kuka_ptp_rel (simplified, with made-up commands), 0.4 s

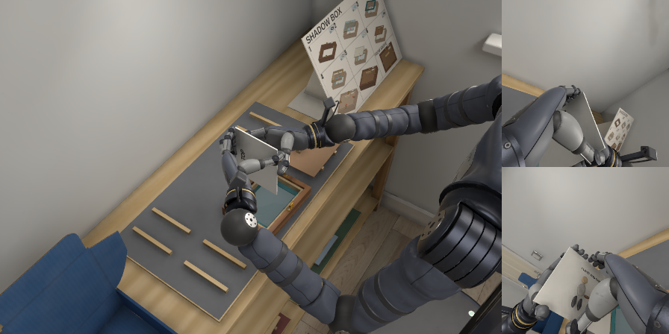R joints 38 17 -56 106 12 -28 116, 526 148 983, 4 100 -8, 100 -4 0, 96, tips 15 -20 118, 21 116 118, 4 115 120, -12 116 115, -27 106 101. L joints 18 12 13 112 81 -73 44, 524 143 1035, -4 -100 -4, -100 4 0, 96, tips 15 16 120, 21 -115 119, 4 -113 121, -13 -114 117, -28 -106 101. Torso joints 637. Camera 93 712 1789, 41 -51 -76, -81 -59 -4

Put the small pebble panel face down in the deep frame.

R: PTP_REL {A1 0.72, A2 8.94, A3 -0.46, A4 5.88, A5 3.56, A6 0.45, A7 0.91}
R: SET_thumb({thumb_x -2.5, thumb_y -2.5, thumb_z -1.2})
R: SET_middle({middle_x 0.0, middle_y 1.4, middle_z -0.4})
R: SET_ring({ring_x 0.0, ring_y 1.0, ring_z -0.3})
R: SET_little({little_x 0.1, little_y 5.0, little_z -4.2})
L: PTP_REL {A1 -0.95, A2 2.08, A3 -0.26, A4 1.74, A5 -1.42, A6 -1.00, A7 -2.17}
